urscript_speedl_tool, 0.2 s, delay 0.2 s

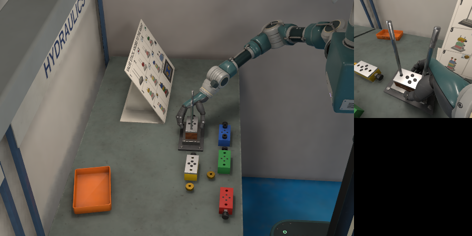R 44 1274 1498, -1 82 -57, -100 0 2, 62, tips 15 8 124, 21 86 125, 3 85 126, -12 86 121, -27 88 109. Base. Camera 1334, -1 64 77, 100 1 0

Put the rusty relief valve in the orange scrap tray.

speedl(in_tool([-0.005, -0.005, -0.003, 0.00, 0.00, 0.00]), a=5)
rq_move(114)
set_thumb([0.000, 0.025, 0.000])
set_index([0.000, -0.026, 0.000])
set_middle([0.005, -0.028, 0.000])
set_ring([0.000, -0.026, 0.000])
set_little([-0.005, -0.020, 0.000])
set_base([0.000, 0.000, 0.00])
